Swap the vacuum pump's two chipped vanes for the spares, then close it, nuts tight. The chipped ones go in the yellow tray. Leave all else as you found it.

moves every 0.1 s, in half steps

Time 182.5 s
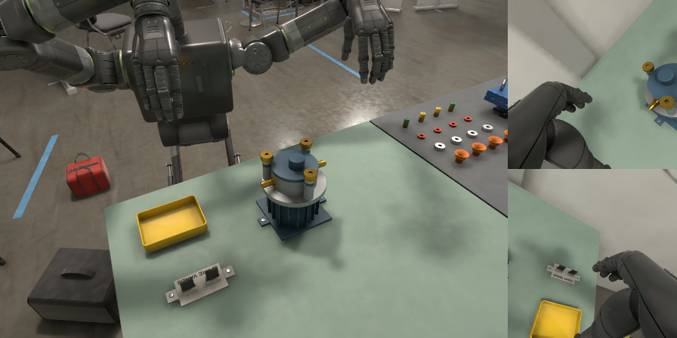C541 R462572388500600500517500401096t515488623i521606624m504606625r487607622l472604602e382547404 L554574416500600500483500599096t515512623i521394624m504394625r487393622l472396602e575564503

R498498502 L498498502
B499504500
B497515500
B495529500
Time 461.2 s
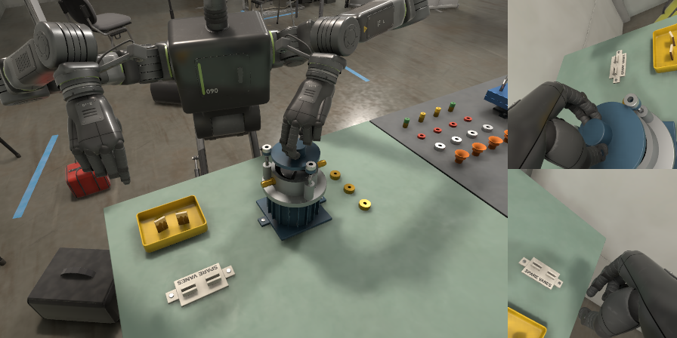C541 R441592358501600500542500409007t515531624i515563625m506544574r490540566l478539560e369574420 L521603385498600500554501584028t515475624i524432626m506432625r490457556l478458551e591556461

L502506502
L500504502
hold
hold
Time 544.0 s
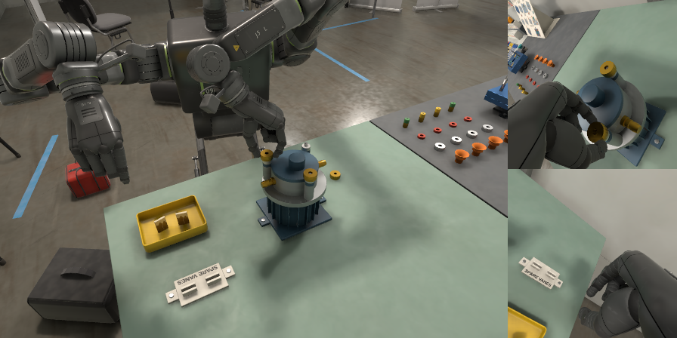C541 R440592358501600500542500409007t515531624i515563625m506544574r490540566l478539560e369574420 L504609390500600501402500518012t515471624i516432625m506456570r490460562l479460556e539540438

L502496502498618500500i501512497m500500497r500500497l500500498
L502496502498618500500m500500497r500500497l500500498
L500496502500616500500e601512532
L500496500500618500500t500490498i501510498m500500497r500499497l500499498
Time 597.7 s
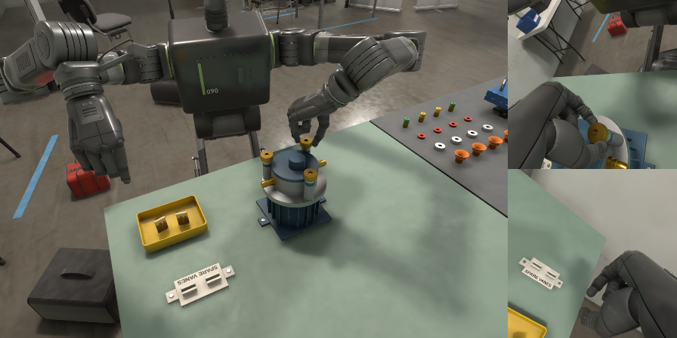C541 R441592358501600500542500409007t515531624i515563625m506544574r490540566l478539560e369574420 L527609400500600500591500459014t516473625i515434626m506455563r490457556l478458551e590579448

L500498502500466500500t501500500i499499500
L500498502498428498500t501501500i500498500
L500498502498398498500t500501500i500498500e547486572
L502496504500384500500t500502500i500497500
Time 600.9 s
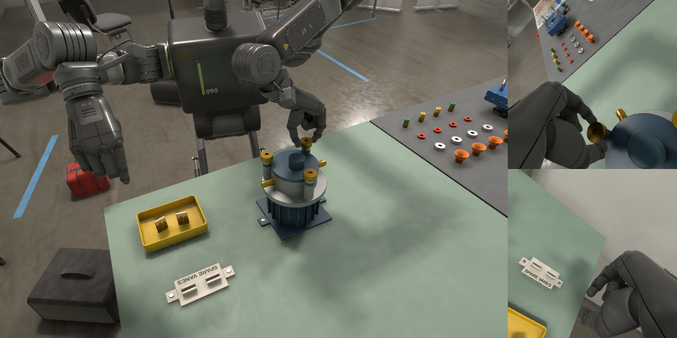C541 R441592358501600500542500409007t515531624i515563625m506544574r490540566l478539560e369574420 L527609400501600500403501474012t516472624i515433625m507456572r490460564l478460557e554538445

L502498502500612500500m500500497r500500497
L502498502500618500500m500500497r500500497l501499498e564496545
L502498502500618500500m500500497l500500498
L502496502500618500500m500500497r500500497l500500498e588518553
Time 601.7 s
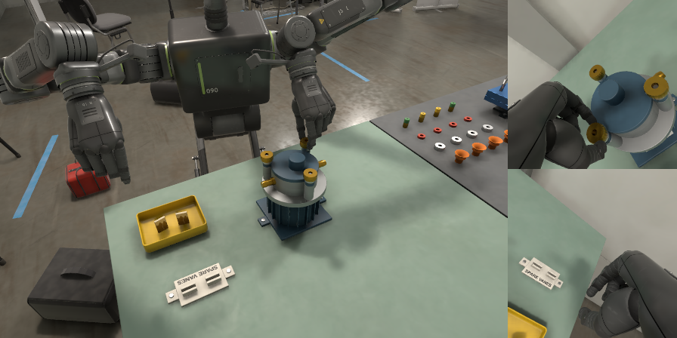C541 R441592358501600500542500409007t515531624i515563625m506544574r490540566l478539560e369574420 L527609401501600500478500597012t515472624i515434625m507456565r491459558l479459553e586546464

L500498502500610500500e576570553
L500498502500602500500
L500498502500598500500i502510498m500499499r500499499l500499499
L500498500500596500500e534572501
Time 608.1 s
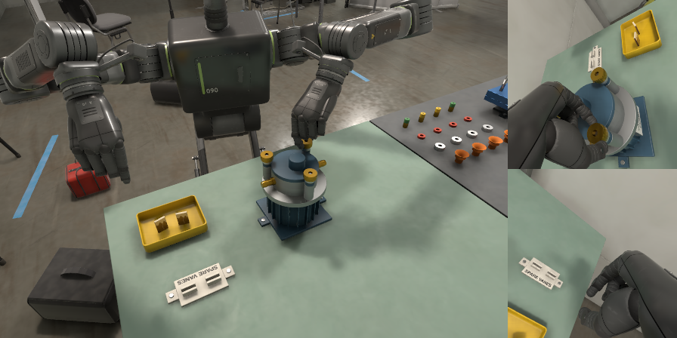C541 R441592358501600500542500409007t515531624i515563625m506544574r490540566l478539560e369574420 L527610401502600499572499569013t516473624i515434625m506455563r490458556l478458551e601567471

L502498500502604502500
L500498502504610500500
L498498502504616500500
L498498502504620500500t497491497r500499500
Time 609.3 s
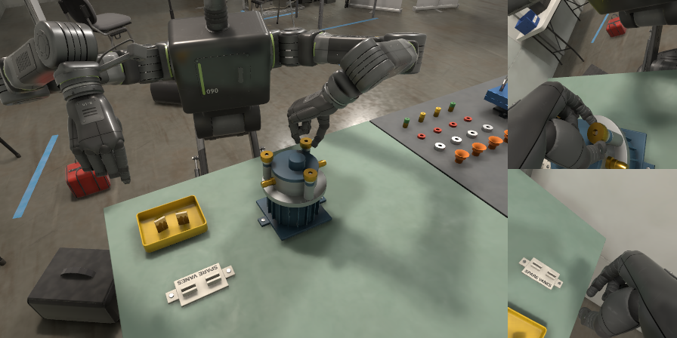C541 R441592358501600500542500409007t515531624i515563625m506544574r490540566l478539560e369574420 L527610400500600500590500457013t515472624i515434625m506455563r490457556l478458551e590580447

L500498502500478500500t500499500i500501500e511490516
L500498502500442500500t500501500i500499500
L500498502500408500500t500501500i500498500
L502498504498388500500t501501500i500498500
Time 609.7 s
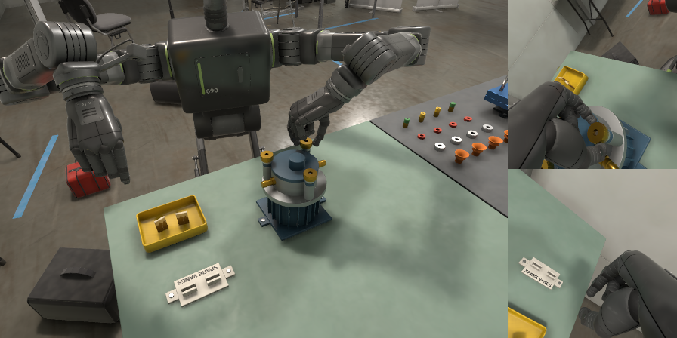C541 R441592358501600500542500409007t515531624i515563625m506544574r490540566l478539560e369574420 L527610400501600500600499491016t514474624i515432625m506455563r490457556l478458551e596579454

L500496504498382500500t501501500i500498500e541478578
L498496504498388502500
L498498502498392502500
L500500502498396500500t500502500i500499500m500501505r500501504l500500502
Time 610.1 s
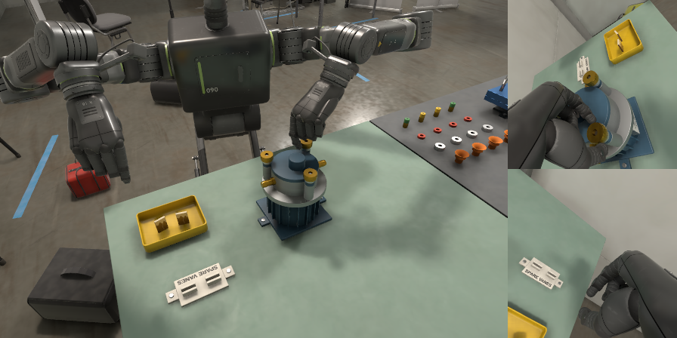C541 R441592358501600500542500409007t515531624i515563625m506544574r490540566l478539560e369574420 L528610401501600500572499569017t515475624i515430625m506456563r490457556l478458551e602575467

L500498500498398500500m500501506l501502505e494460512
L498496502498396500500t500502500i500499500m500500507r500503504l501504504
L498496502498394502500m500500503r500501505l501502504
L498496502500392502500m500500502r500501505l500500503e454444454
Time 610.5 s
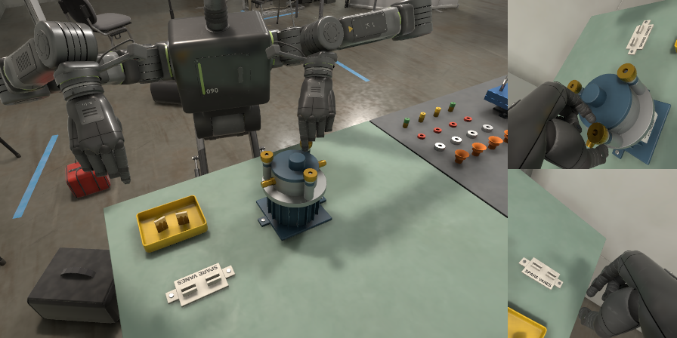C541 R441592358501600500542500409007t515531624i515563625m506544574r490540566l478539560e369574420 L528610401500600500510500599020t515477624i515429625m506456570r490460563l479461557e599566467

L498498502500388500500m500500502r500499503l500500503
L498498502500382498500m500500502r500500502e421430429
L500498502500380498500m500500502
L500498502500382498500m500500502l500500501e402440434
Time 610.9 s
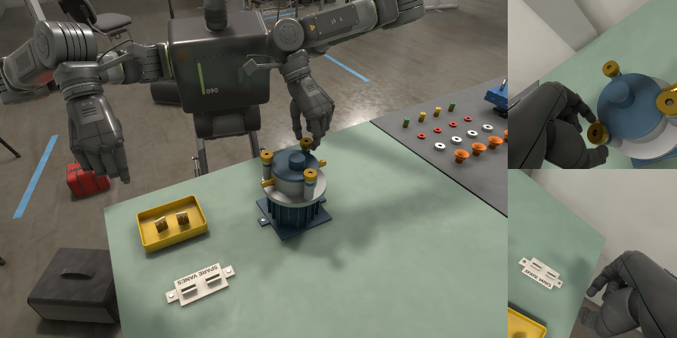C541 R441592358501600500542500409007t515531624i515563625m506544574r490540566l478539560e369574420 L527610400500600499437500577020t515477624i515429625m506457572r490460566l479461559e586554455

L498498502500382498500m500500502e388424452
L500498502500380498500e385422468
L500496504500380500500e391438474
L500498504500380500500e401458476
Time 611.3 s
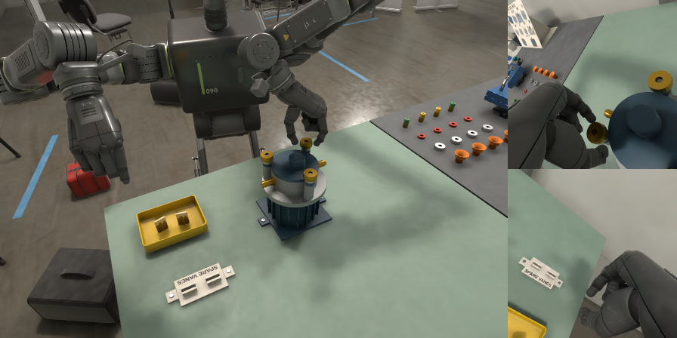C541 R441592358501600500542500409007t515531624i515563625m506544574r490540566l478539560e369574420 L527610401500600499400500507019t515477624i515429625m506457574r490460566l478461560e565541448

L502496502500382500500e421480475
L502498502500396500500
L502498502500436500500
hold
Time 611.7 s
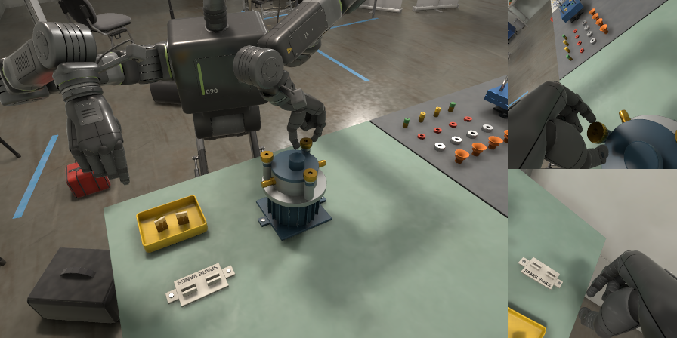C541 R441592357501600500542500409007t515531624i515563625m506544574r490540566l478539560e369574420 L527610400501600500413501451019t515477624i515429625m506457574r490460566l478461560e554539444

hold
L502498504500500502500
hold
Lt500499500
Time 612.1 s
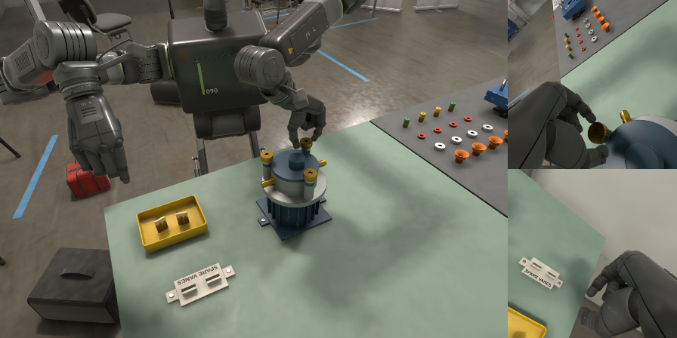C541 R441592358501600500542500409007t515531624i515563625m506544574r490540566l478539560e369574420 L527609401500600500413500451019t515477624i515429625m506457574r490460566l478461560e554539443

L502498500500502500500t500494500i500506500
L502498500500506500500t500489500i500511500
L502498502500510500500t500497500i500504500
L500498502500512500500t501497499i501504499m500500499r500500499l501500499
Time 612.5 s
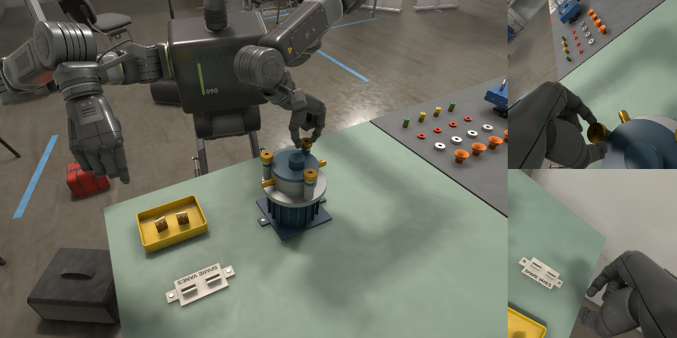C541 R441592358501600500542500409007t515531624i515563625m506544574r490540566l478539560e369574420 L527609400500600500411500455013t515473625i515432626m506457574r490460566l478461560e554539444

L500500502500540500500t501493497i502508497m500500497r500500497l501500497
L502500502500580500500t501490497i502510497e525488523
L502498502500610500500t500492498m500500497r500500497l501500497
L502498502500618500500t500490498i501511497m500500497r500500497
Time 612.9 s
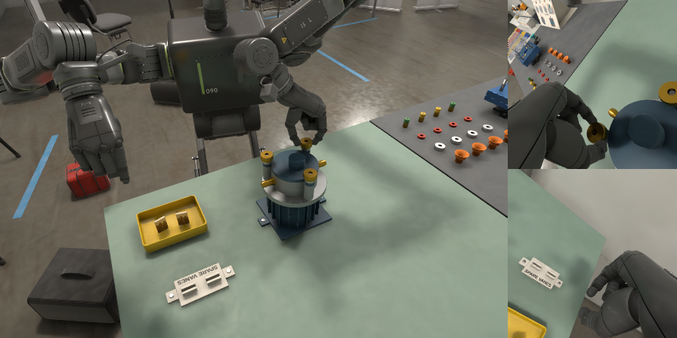C541 R441592358501600500542500409007t515531624i515563625m506544574r490540566l478539560e369574420 L527610400501600500400501497012t515472624i515433625m507457571r490460563l479461556e559537447

L502498502500618500500m500500497l500500498e574504549
L502498502500618500500m500500497r500500497l500500498
L502498502500618500500e594528558
L502498502500618500500i502510498m500500497r500499497l500499498
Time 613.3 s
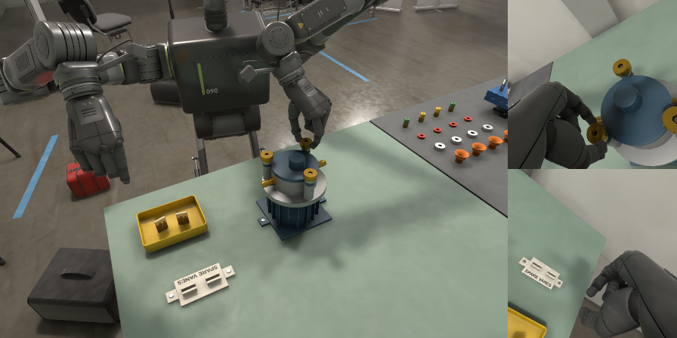C541 R441592358501600500542500409007t515531624i515563625m506544574r490540566l478539560e369574420 L527610400501600500436500577012t515472624i515434625m507457567r491460559l479461554e575540457

L502498502500618500500e602558562
L500498502500618500500
L500498502500612500500m500499498r499499499l500499499
L500498502500606502500e562570544
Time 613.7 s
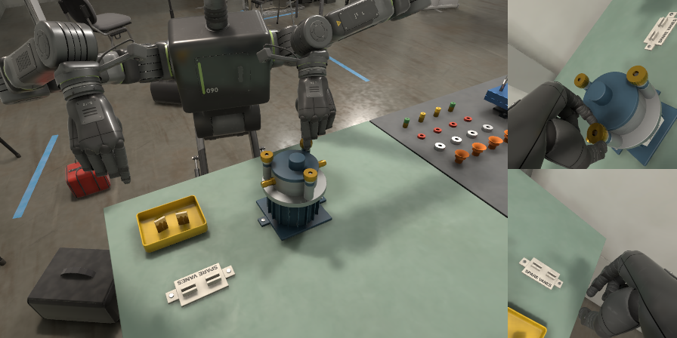C541 R441592358501600500542500409007t515531624i515563625m506544574r490540566l478539560e369574420 L527610401501600500509500600012t515472624i515434625m507456564r490459557l479459552e593553468

L502498502500600502500
L500498500500596500500m500499499r500499499l500499499e534564509
L500498500500596500500e525578483
L500498500500598500500e515588463
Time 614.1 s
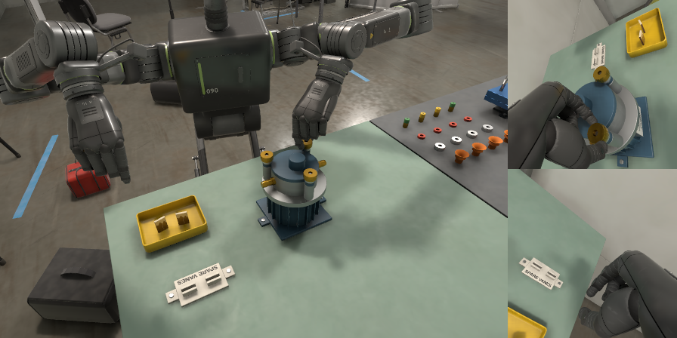C541 R441592358501600500542500409007t515531624i515563625m506544574r490540566l478539560e369574420 L527610400501600500568500573013t516473624i516434625m507455562r490458556l478458551e601566471

L500498502502602500500e500586448
L500500502502610500500
L500500502502616500500
L498498502502620500500e453514418
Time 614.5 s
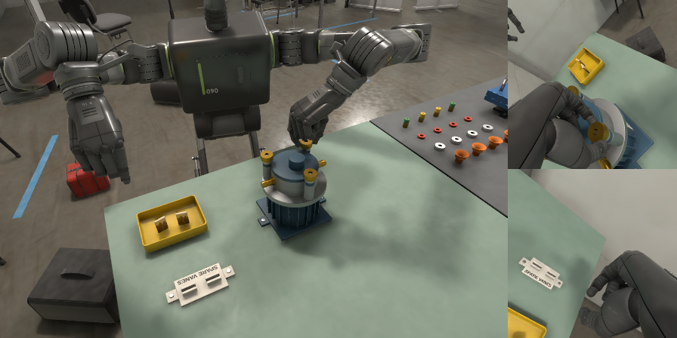C541 R441592358501600500542500409007t515531624i515563625m506544574r490540566l478539560e369574420 L528610400501600499600499508013t516472624i516433625m507455562r490458556l478458551e599579460

L498498502502620500500
L498498502502594500500
L498498502502548500500
hold
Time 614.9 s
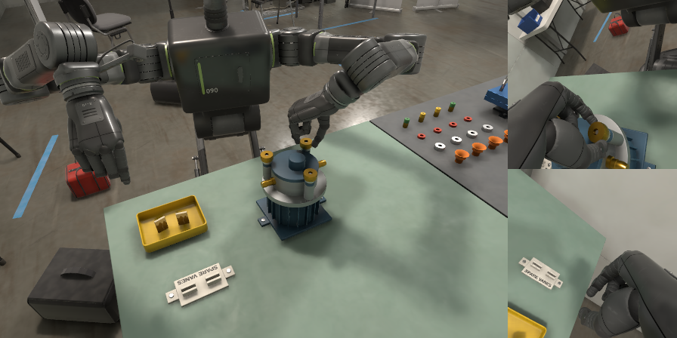C541 R441592358501600500542500409007t515531624i515563625m506544574r490540566l478539560e369574420 L528610400499600499591500458013t517472624i516433625m507455562r490458556l478458551e591581448

hold
hold
hold
hold
hold
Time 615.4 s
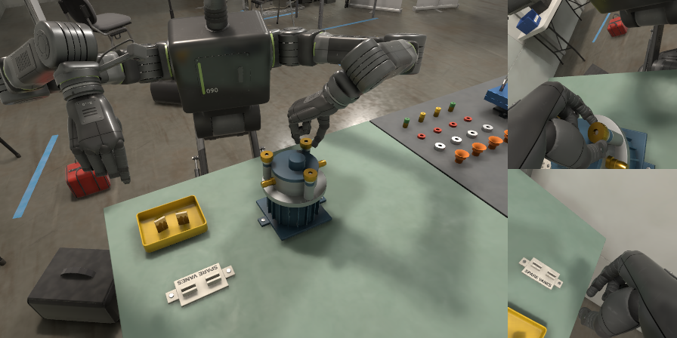C541 R441592358501600500542500409007t515531624i515563625m506544574r490540566l478539560e369574420 L528610400500600500591500458013t517472624i516433625m507455562r490458556l478458551e590581447

L496498502
Lt498490497r500499500
hold
hold
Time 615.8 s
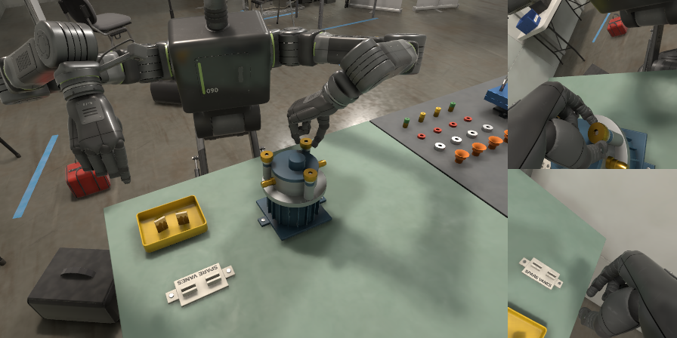C541 R441592358501600500542500409007t515531624i515563625m506544574r490540566l478539560e369574420 L527610400500600500591500458013t516472624i516434625m507455562r490457556l478458551e590580447

L498498502500494500500t499492498i501507498
L498498502500480500500t499498500i500502500
L498498502500444498500t500501500i500499500e530490541
L500498502498408498500i500498500
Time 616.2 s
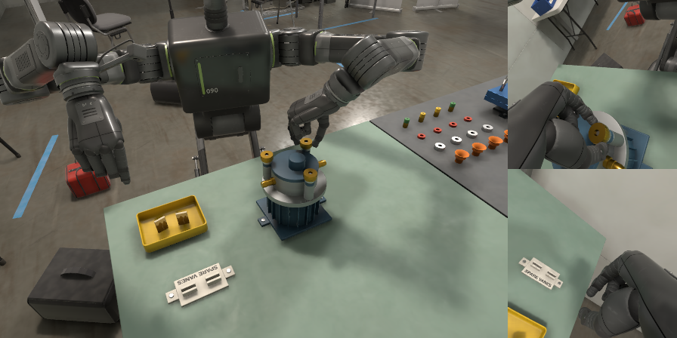C541 R441592357501600500542500409007t515531624i515563625m506544574r490540566l478539560e369574420 L527610400501600500598499481016t516475625i516433625m507455562r490457556l478458551e593580450

L500498504498386500500t501501500i500497500
L500496504498382502500t501501500i500497500e543482578
L500496504498386502500t501502500
L500498502498394502500
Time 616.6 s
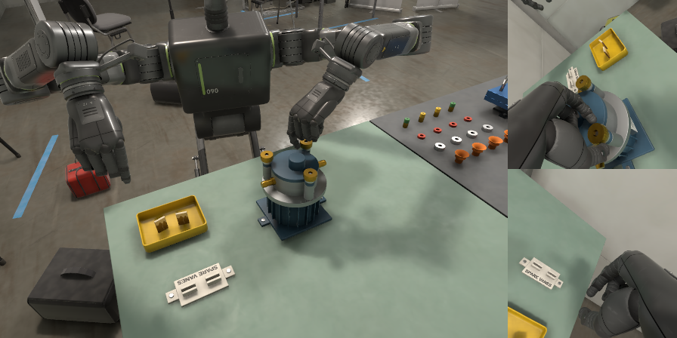C541 R441592358501600500542500409007t515531624i515563625m506544574r490540566l478539560e369574420 L527610400501600500583499556019t516477625i516430625m507455562r490457556l478458551e601576465

L498498502498398502500i500499500m500501502r500501502l500501501
L498498502500398502500t499501500m500501507r500502504l500502504e496462512
L498496502500396500500m500502507r500501504l501503504
L498496502498392500500m500501507r500501504l501501505
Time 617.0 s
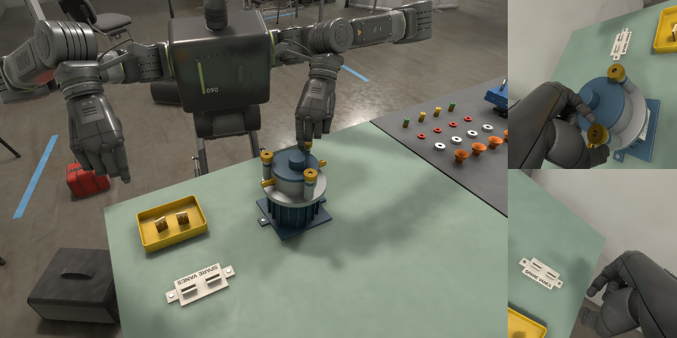C541 R441592358501600500542500409007t515531624i515563625m506544574r490540566l478539560e369573420 L527610400500600500537499593020t516477625i516429625m507456568r490459560l478460554e601569468

L498498502498390500500t499500500i499499500m500500505r500500502e454442454
L500498500498386500500r500500502l500500503
L500498500500382500500r500500502e421434429
L500498502500382498500m499500501l500500502
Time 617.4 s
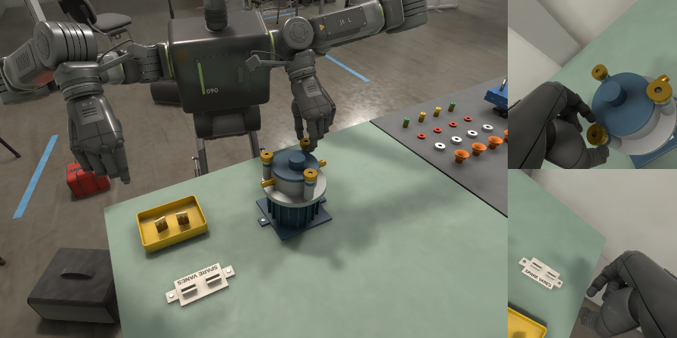C541 R441592358501600500542500409007t515531624i515563625m506544574r490540566l478539560e369574420 L527610400499600499453500588020t515478625i515428625m507457573r490459563l478461558e590558458

L498498504502380498500r500500502e401438432
L498500504502382498500e390422454
L500498502502382498500e383414473
L502496504500380498500r500501501e387430480
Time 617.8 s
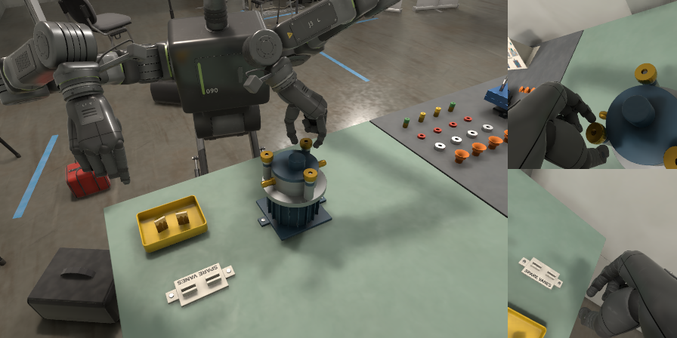C541 R441592358501600500542500409007t515531624i515563625m506544574r490540566l478539560e369574420 L527610400500600500404500528020t515478625i515428625m506457574r490459565l478461559e569544448

L500496504500380500500e403460476
L502498502500380500500r500501501e415474479
L502498500500396500500e435486481
L502498502498438500500
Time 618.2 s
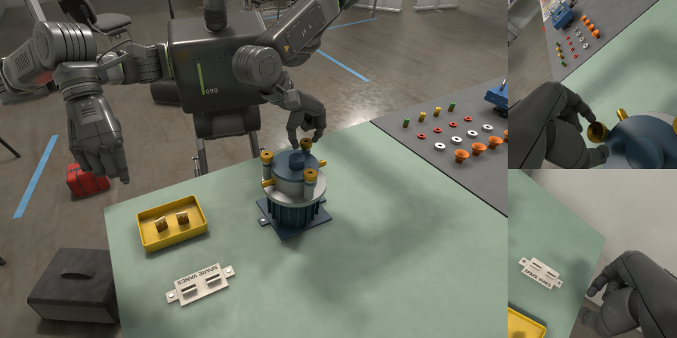C541 R441592357501600500542500409007t515531624i515563625m506544574r490540566l478539560e369574420 L527610400501600500411501454020t515478625i515428625m506457574r490460566l478461559e552537445

hold
L502498504500498500500
hold
Lt500498500i500501500
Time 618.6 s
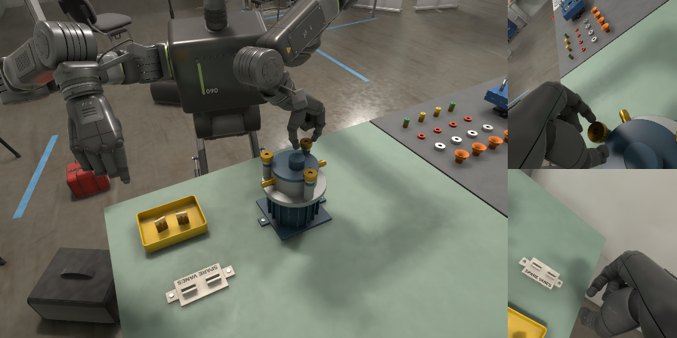C541 R441592358501600500542500409007t515531624i515563625m506544574r490540566l478539560e369574420 L527610400501600500413501451020t515478625i515428625m506457574r490460566l478461559e551537444

L502498502500502500500t500493500i500507500
L502498502500506500500t500488500i501512500
L502498502500508500500t500488500i501510500
L502498502500512502500t500498499i501504499
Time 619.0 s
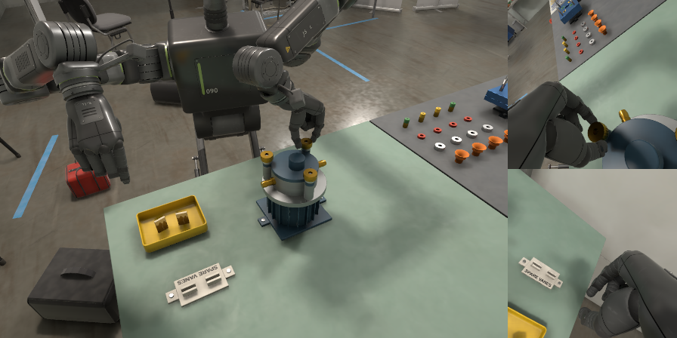C541 R441592358501600500542500409007t515531624i515563625m506544574r490540566l478539560e369574420 L527609400501600500411501454012t515471626i515432627m506457574r490460566l478461559e551537445

L502500502500540502500t501492496i502511496m500500498r500500498l501500498
L502500502500580500500t501485494i502518494m500500497r500500497
L502498502500608500500t501484494i502518494r500500497l501500497e545488536
L500498502500618500500t501484495i502517495m500500497r500500497
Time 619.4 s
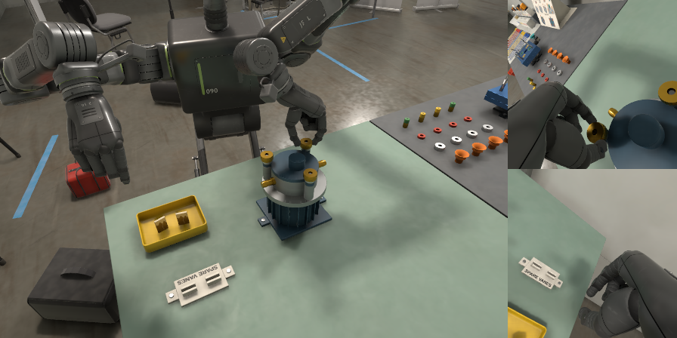C541 R441592358501600500542500409007t515531624i515563625m506544574r490540566l478539560e369574420 L527610400500600500400500507012t516471624i515433625m506457571r490460563l479461557e557536449

L500496502500618500500t501482495i503519495m500500497r500500497l501500498
L500498502500620500500m500500497r500500497l500500498e600532542
L502498502500618500500i503519494m500500497r500500497l500500498
L502498502500618500500t501483495i503518494m500500497r500500497l500500498
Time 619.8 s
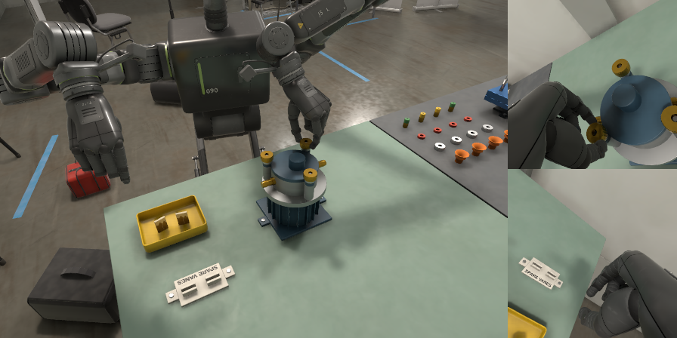C541 R441592358501600500542500409007t515531624i515563625m506544574r490540566l478539560e369574420 L527610400501600500437500577011t515471624i515434625m506457567r491460559l479461554e575540457

L502498502500616500500t501485495i503516495m500500497l500499498
L500498502500616500500t500490497i502510497m500500497r500499498l500499498e598572562
L500498502500612500500t500491498i501507498m500499498
L500498502500608500500t500489498i501508498r499499499l500499499
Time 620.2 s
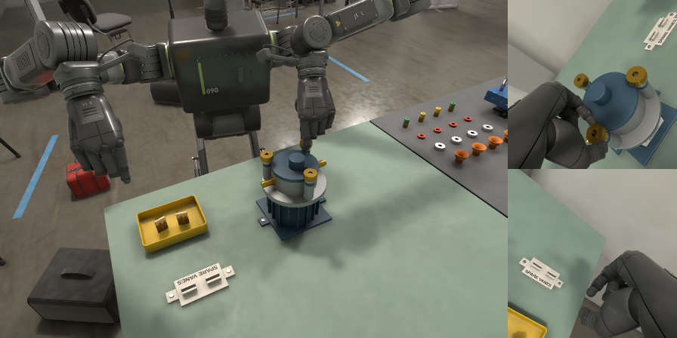C541 R441592358501600500542500409007t515531624i515563625m506544574r490540566l478539560e369574420 L527610401501600500509500600012t516472624i515434625m506456563r491460557l479460552e593553468

L502498500500600500500t500487497i502511498m500499499r499499499e545564528
L502498500500596502500t499485496i502513497r499498499l500499499
L500498500502596502500t497483495i502514496e524566493
L500498500502598500500t496481494i502516495e515582467
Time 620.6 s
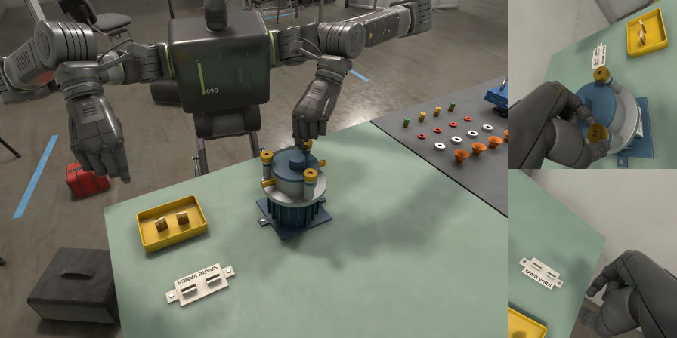C541 R441592358501600500542500409007t515531624i515563625m506544574r490540566l478539560e369574420 L527610401501600499568500573012t519472625i515434625m506455563r490458556l478458551e601566471

L500498500502604500500i503517495r500499500
L500498500502610500500
L500498498502616500500t492483494
L500498498502620500500
